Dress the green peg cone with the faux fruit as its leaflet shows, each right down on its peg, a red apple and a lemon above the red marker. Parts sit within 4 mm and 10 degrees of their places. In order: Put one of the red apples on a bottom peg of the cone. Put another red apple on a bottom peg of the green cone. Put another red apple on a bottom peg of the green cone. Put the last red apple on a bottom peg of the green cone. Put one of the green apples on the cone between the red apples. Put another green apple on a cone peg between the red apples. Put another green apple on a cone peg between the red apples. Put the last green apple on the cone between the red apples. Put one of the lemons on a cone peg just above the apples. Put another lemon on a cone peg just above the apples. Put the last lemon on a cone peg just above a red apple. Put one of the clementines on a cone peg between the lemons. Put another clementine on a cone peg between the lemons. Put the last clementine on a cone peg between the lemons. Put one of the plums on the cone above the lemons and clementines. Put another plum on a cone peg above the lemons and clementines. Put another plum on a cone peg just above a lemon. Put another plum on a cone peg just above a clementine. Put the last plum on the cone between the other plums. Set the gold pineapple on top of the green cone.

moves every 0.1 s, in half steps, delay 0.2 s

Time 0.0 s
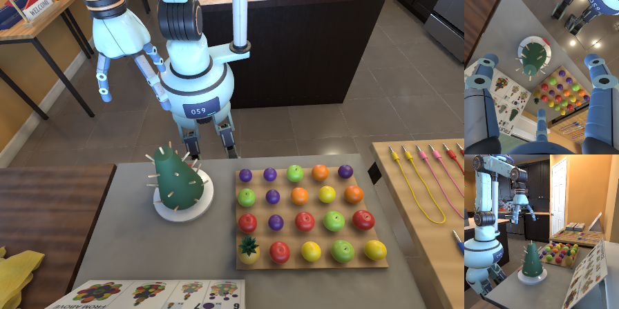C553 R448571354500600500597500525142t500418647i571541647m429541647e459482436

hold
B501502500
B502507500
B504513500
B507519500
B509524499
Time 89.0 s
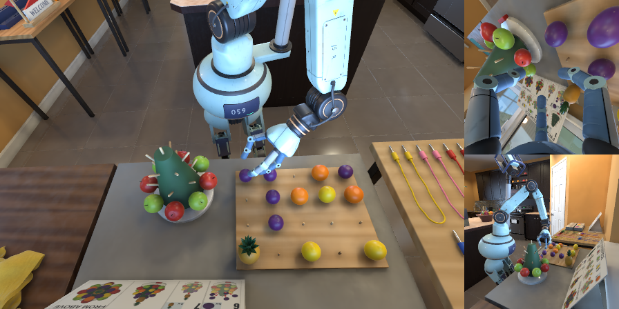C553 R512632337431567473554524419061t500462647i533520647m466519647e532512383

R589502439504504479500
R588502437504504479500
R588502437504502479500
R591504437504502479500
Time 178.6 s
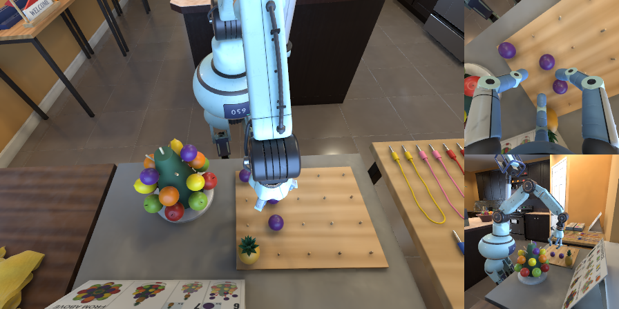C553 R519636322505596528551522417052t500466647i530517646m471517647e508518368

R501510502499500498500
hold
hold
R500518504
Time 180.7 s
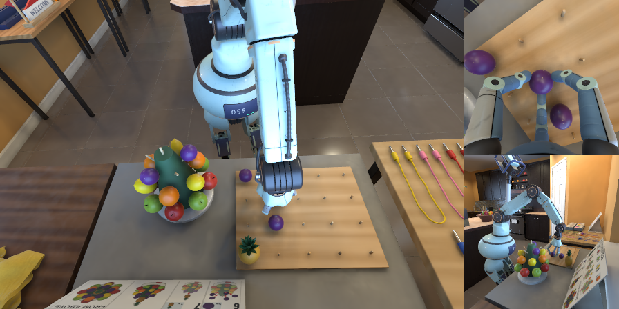C553 R521654327505596527552521417037t500473646i522513646m477513646e510526364

R490442506498504497500t500517492i477487487m522487488
R475426517498510492500t500517493i478487488m521487489
R458420528494516487500
R443420537490520483500
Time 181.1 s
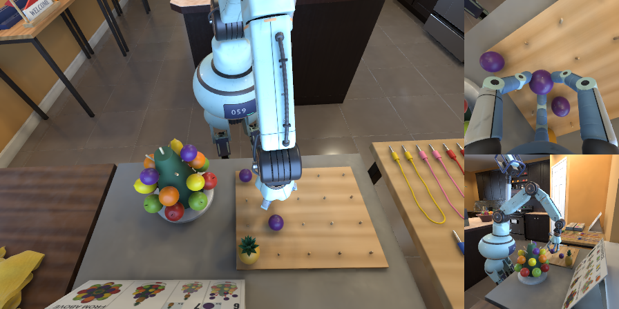C553 R519642329508596525549518415036t500474646i522513646m478513646e507517370

R434422545487522482500
R429428548485522483500
R426432552484522486500
R426436555484522486500
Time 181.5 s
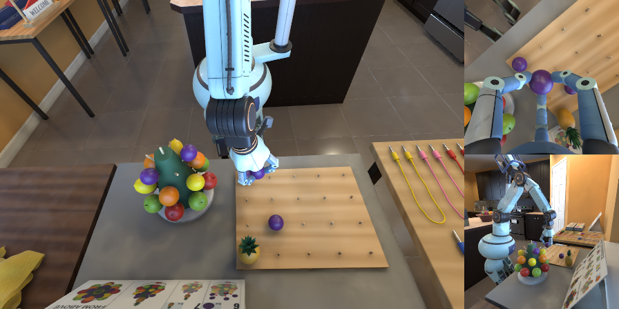C553 R505625338524596512536503407036t500474646i522513646m478513646e496499387

R424442556483522487500
R418446555479524489500
R416450554478526490500
R415460549477526493500
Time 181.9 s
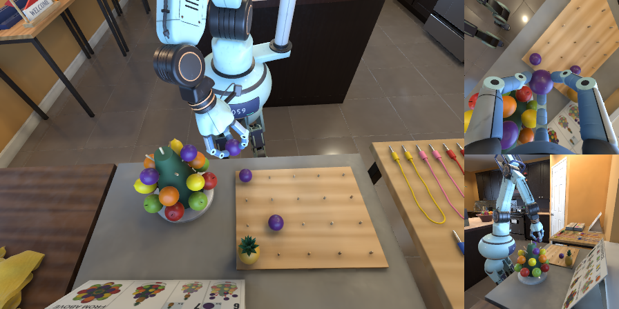C553 R488612349535593492518485403036t500474646i522513646m478513646e490488407

R415474541476528496500
R411484535477528497500
R412494528479528496500
R416502521479530496500
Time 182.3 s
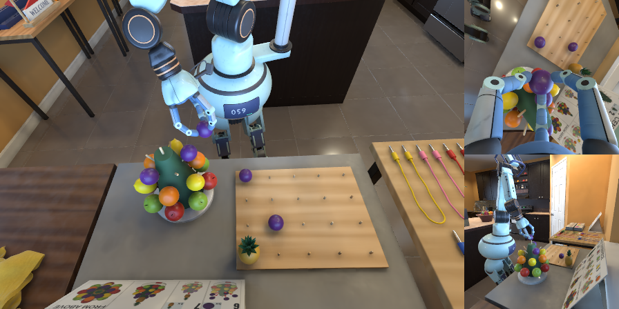C553 R469605358535588467496466406036t500474646i522513646m478513646e489485418

R427506514480530498500t500516493m520488490
R438508510482526497500
R453514500487520498500
R470518490493514500500
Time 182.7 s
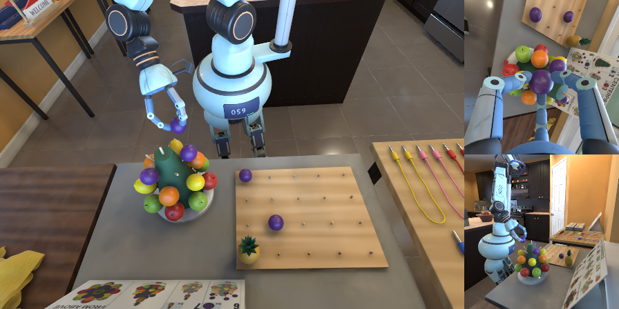C553 R454605361529581449478454414036t500474646i522513646m478513646e483485418

R485516488497508499500
R496508493498504501500
R499502498
hold
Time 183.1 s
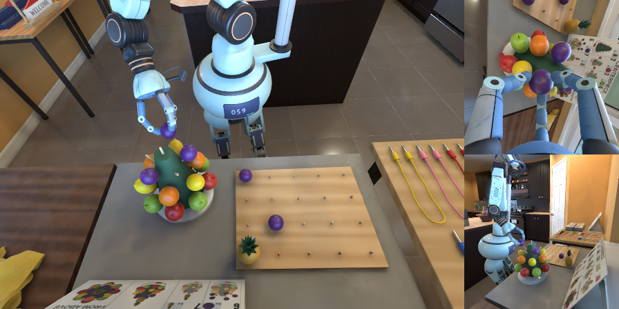C553 R448608359525578442470450419036t500474646i522513646m478513646e477487415

hold
R501502497
R501504495t500517492m520487489
R500506493
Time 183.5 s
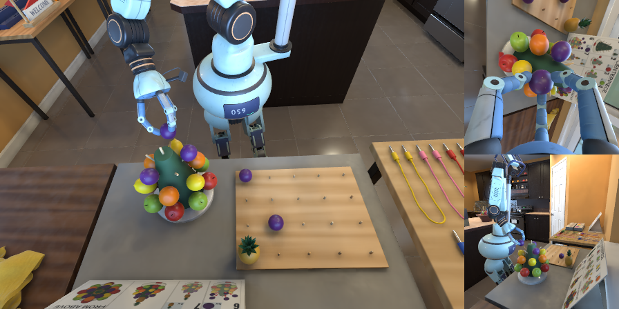C553 R448608359525578442470449419036t500474646i522513646m478513646e477487415

R500508493
R500508493t500518493i477486487m521487489
R499508491t500519492i476486486m522486488
R499508491
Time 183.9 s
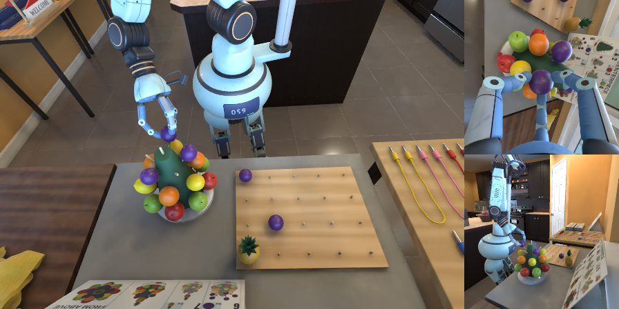C553 R448610357525578442470449419036t500474646i522513646m478513646e475488414

R500508493
R500508493
R500508493
R500508493
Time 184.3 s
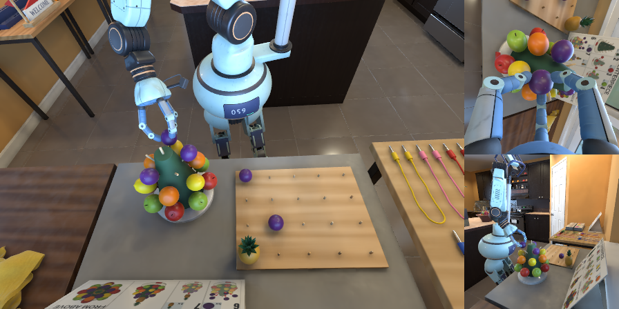C553 R448611356525578442470449419035t500473646i521513646m477512646e474489412

R500508493
R499508491
R499506491
R500506493
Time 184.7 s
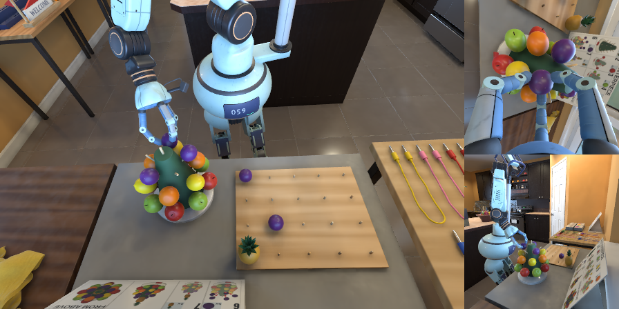C553 R448613354525578442470449419035t500473646i521513646m477512646e472490410

hold
hold
R499500498
hold
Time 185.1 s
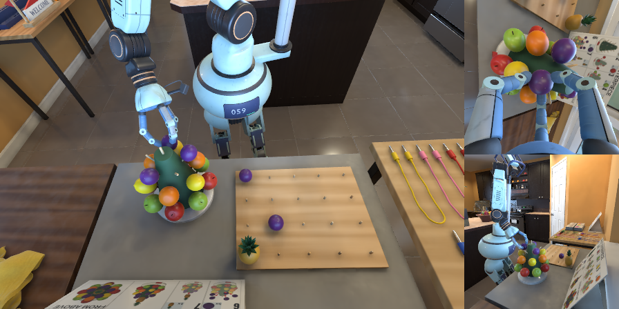C553 R448614353525578442470449419035t500473646i521513645m477512646e472490409

hold
hold
R500500500
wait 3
Rt500516493i480487488m520489490
Rt500507498i491494496m509495497
Rt500499500i501500500m499500500
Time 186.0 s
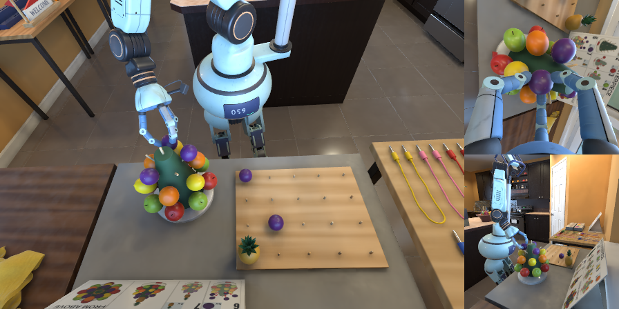C553 R448614353525578442470449419035t500473646i521513645m477512646e472490410

Rt500497500i502502500m497501500
Rt500496500i503503500m496502500
Rt500495500i506504500m495503500
Rt500495500m496503500
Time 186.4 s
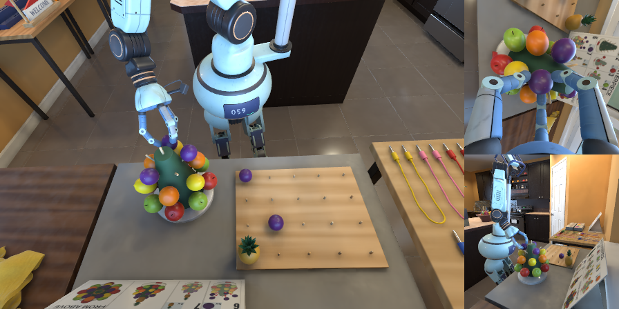C553 R448614353525578442470449419040t500471646i523513646m476513646e472490410

Rt500498501i504502501
Rm499501501
R495488508
R492474517
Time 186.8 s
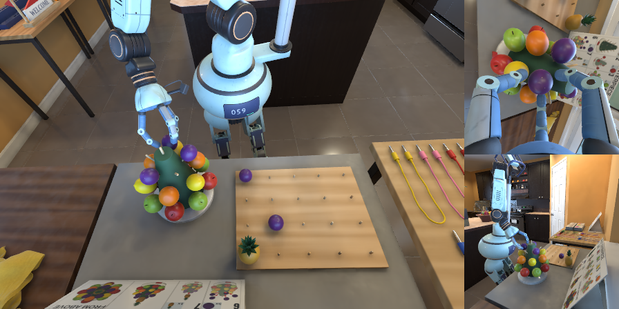C553 R448614353525578442470449419052t500466647i529517646m471516646e472490410

R497466518501498502500m500501500
R507464515502492503500
R524462502505486504500
R543460490507480507500
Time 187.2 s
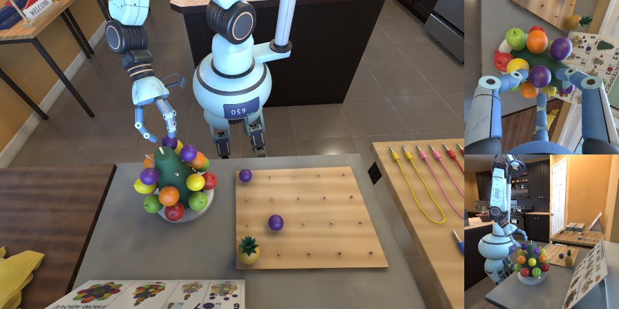C553 R448608357525578443472449419052t500466647i530517647m471517647e477487415

R563464480510474508500
R580470474512472509500
R587488473514472508500
R590508471516472507500
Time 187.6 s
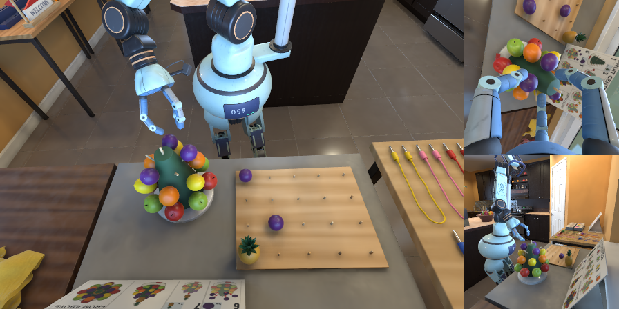C553 R459600354529583452488454412052t500466647i530517647m471517647e489484421

R587530473518474506500
R580546477519476505500
R569564483519480505500
R561578488521482504500
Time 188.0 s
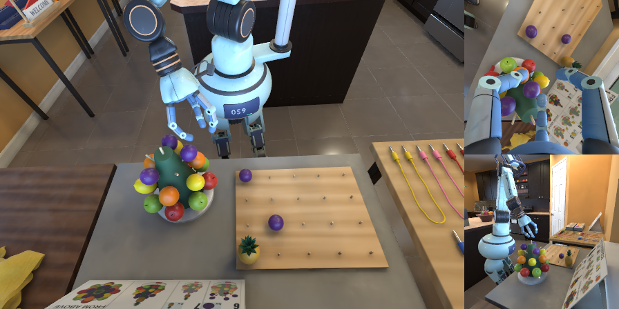C553 R478604349531590470509466406052t500466647i530517647m471517647e492485416

R551586495521484504500
R538592498518488506500
R532590502515492505500
R528584504512492504500
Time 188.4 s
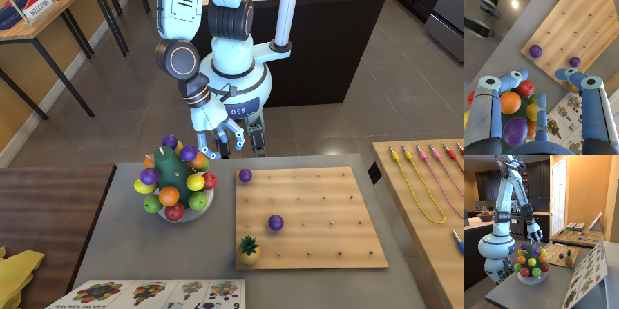C553 R491622347531595489522482404052t500466647i530517647m471517647e490492398

R521566504508494505500
R514548503504498502500
R507526500
hold
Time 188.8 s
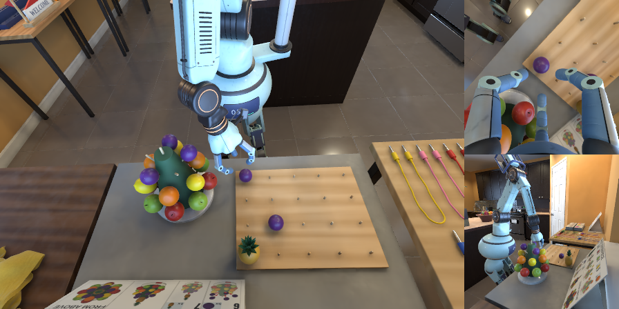C553 R496637348528596498528490404052t500466647i530517647m471517647e490499387

R500500500
hold
R500502500
R504516500
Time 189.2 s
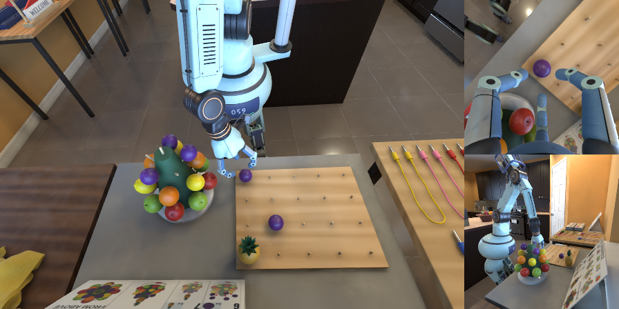C553 R497641348528596498528491404052t500466647i530517647m471517647e490502384

R509534499
R513546499
R515550498
R511542498
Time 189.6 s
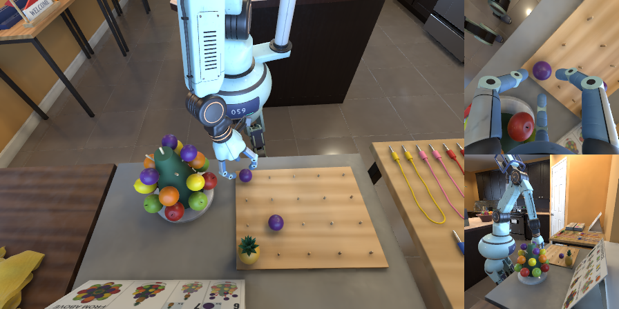C553 R498646348528596498527490404052t500466647i530517647m471517647e490506379

R507530500
R504516500
hold
R500500500
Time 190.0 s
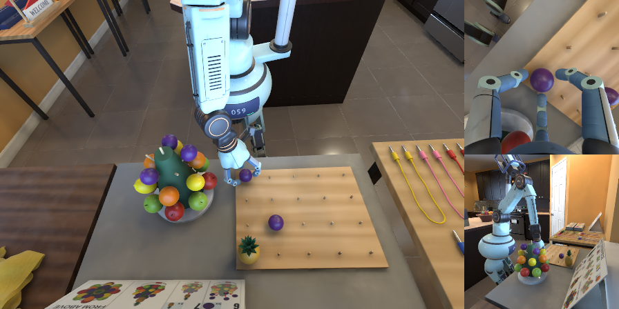C553 R501654348528596498527490404052t500466647i530517647m471517647e491511374

hold
Rt500505500i497498500m503498500
Rt500506500i496497500m504497500
Rt500506500i496497500m504497500
Rt500505500i496497500m505497500
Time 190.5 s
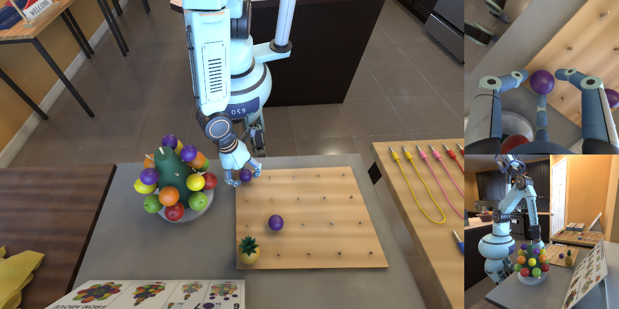C553 R501654347528596498527490404049t500469647i528517647m472517647e491511374

Ri495498500m504497500
Rt500507497i491495497m508495497
R500498500t500514494i483490492m517490492
R500482500t500515493i482489491m518490491
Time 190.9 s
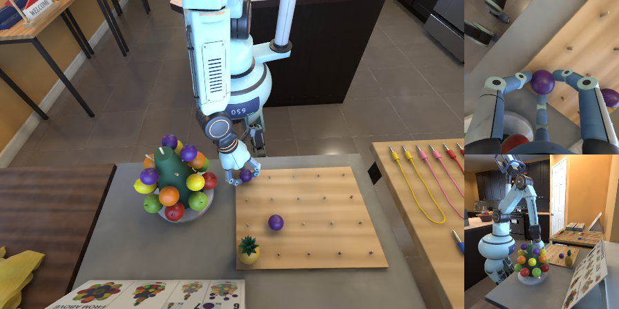C553 R501654348528596498527490404039t500474647i524514647m476514647e491511374

R500458500t500513495i485491493m516491493
R492434495498502497500m515492493
R483418492498504492500t500512495
R469408488495504489500
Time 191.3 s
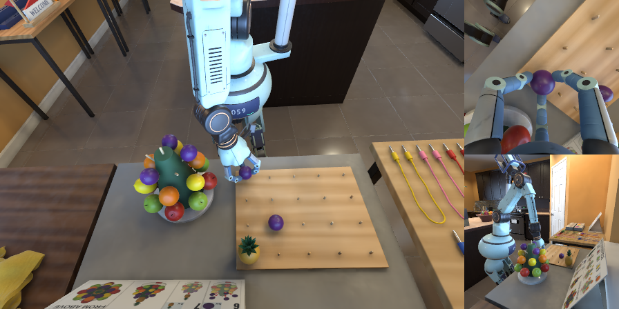C553 R500646347529596497527489404037t500475646i524514646m477514646e491505380

R460404485494506487500m515491493
R454408486493506485500i485490493
R448410485492506484500
R442412486492506484500
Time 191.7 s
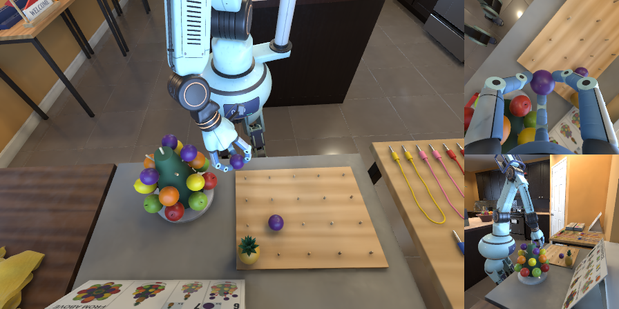C553 R494627345536593492522484404037t500475646i524514646m477514646e488497391

R436416488494506483500
R429422492494506483500
R423428493494506483500t500513495i484490492
R418434496496506482500
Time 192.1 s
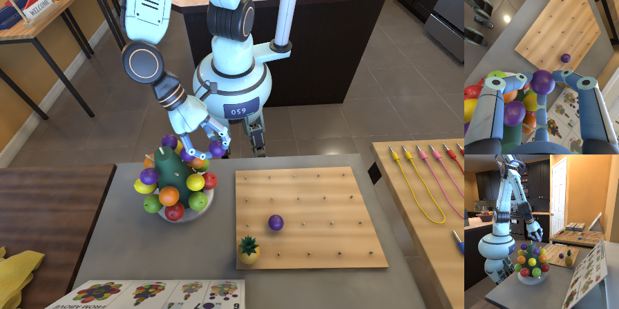C553 R481608342546587486515476404037t500475646i524514646m477513646e484491402

R411442500497508480500
R403456503498508478500
R398470506497506476500
R398494506497506476500
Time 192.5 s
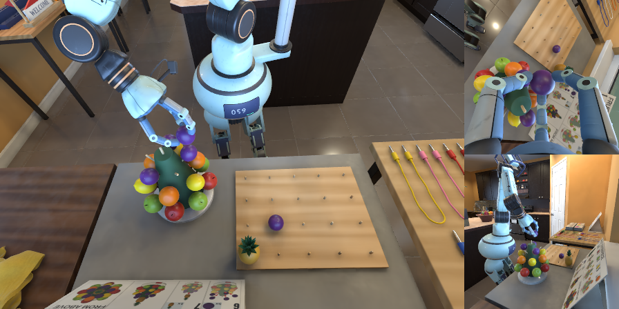C553 R462593342557580480506472404037t500475646i524513646m477513646e477491404

R398514506498504473500
R404536505498502471500
R409554504499502468500
R427562503497502469500
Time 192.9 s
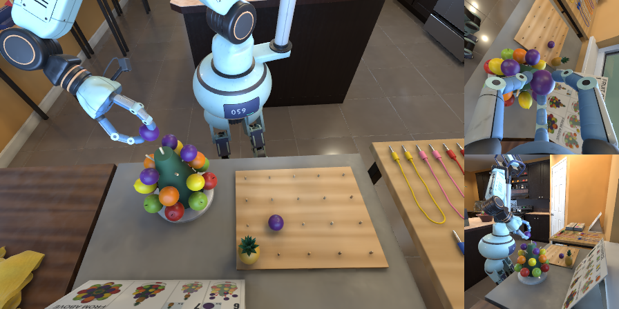C553 R441592344570567477497470405037t500475646i524513646m477513646e459500399

R452560501496502474500
R483550499497502483500
R503540498499502491500
R510524496
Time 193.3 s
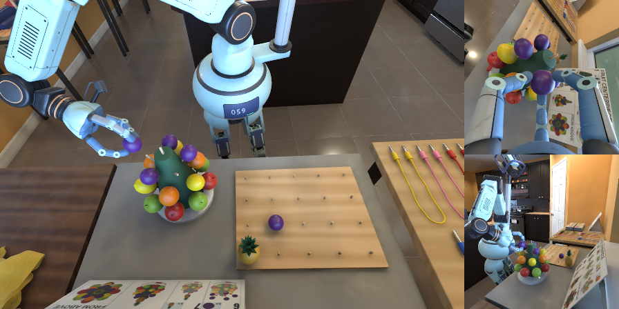C553 R427606344583549475490470405037t500475646i524513646m477513646e436522393

hold
hold
hold
R500502500
R499506503
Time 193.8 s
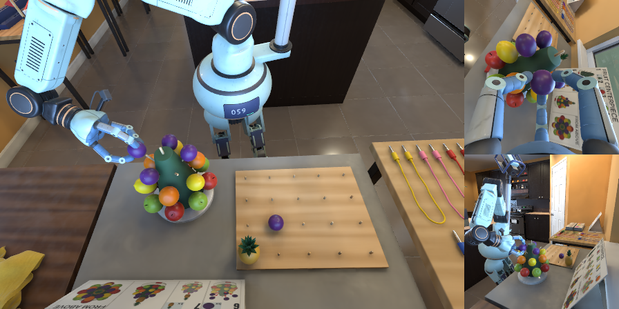C553 R428609344584549475489471405037t500475646i524513646m477513646e435524392

R500510504
R500510504
R504508500
R506508499
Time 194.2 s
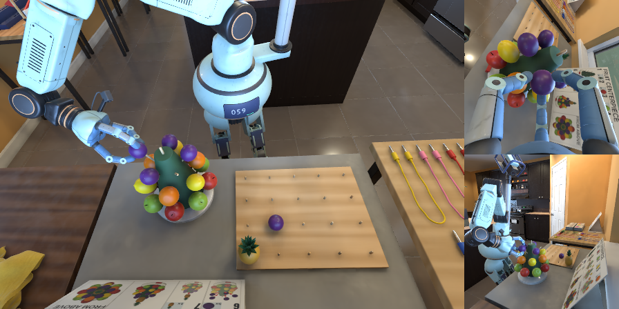C553 R429610344584549475489471405037t500475646i524513646m477513646e435524392

R508508498
R508508498
R508508498i483489492m516490493
R508508498
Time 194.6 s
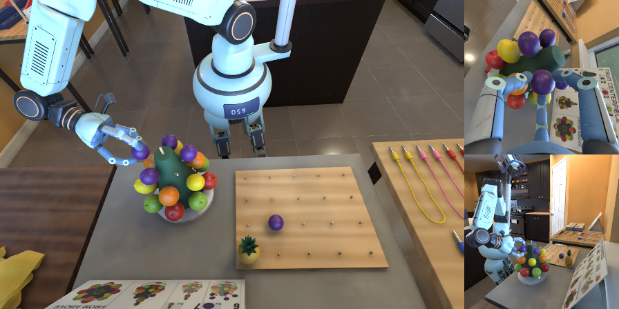C553 R430612344584549475489470405037t500475646i524514646m477514646e435525391

R508508498
R508508498
R508508498
R508508498
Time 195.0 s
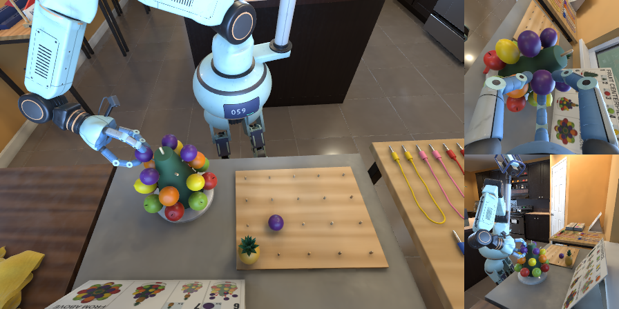C553 R432614343584549475489471405037t500475646i524513646m477513646e435525390

R506508499
R504504500
hold
hold
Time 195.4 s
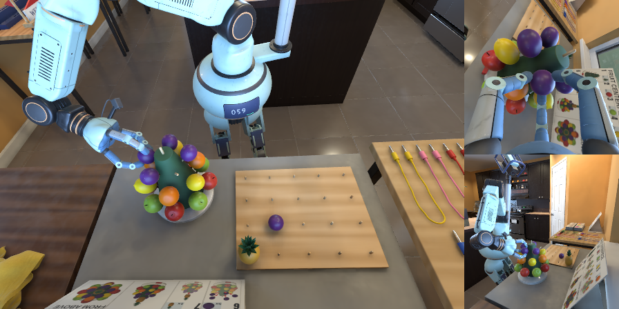C553 R433615343584549475489470405037t500475646i524513646m477514646e436525390

R500500500
hold
hold
hold
R500500500
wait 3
Rt500510497i488492495m511493496
Rt500503499i496498499m503498499
Rt500499500i501501500m499501500
Rt500497500i503502500m497502500
Rt500494500i504502500m496502500
Rt500492500i505503500m494503500
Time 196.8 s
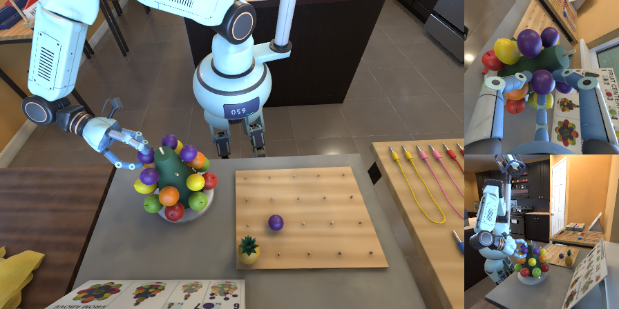C553 R433615343584549475489471405041t500473647i526515646m475515646e435525390

Rt500495500i503502500m497502500
hold
R497498502
R483490506
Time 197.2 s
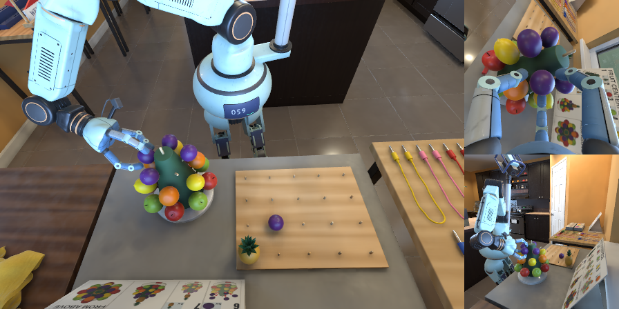C553 R433615343584549475489471405052t500466647i530517646m471517646e435525390

R472482508
R477476505500500504500
R492468498505498509500
R511458491510496517500
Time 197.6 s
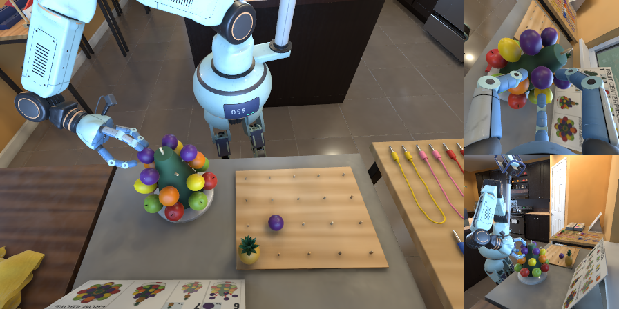C553 R428611344583550475489471405052t500466647i530517646m471517646e435524392

R528454485513496525500
R546450479515496528500
R560450475516494530500
R577456472519494531500
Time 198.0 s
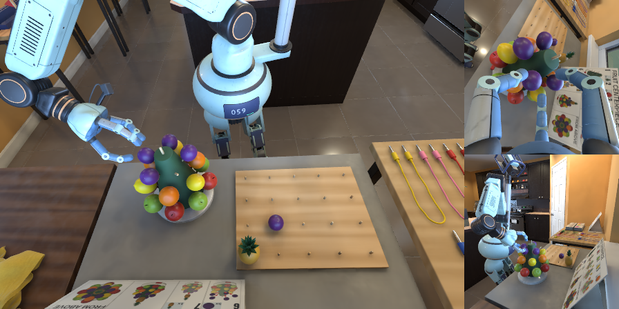C553 R434602341574565482496478402052t500466647i530517646m471517646e447512392

R589468469518494529500
R598480466516492530500
R600494464515492528500
R599506463511494526500
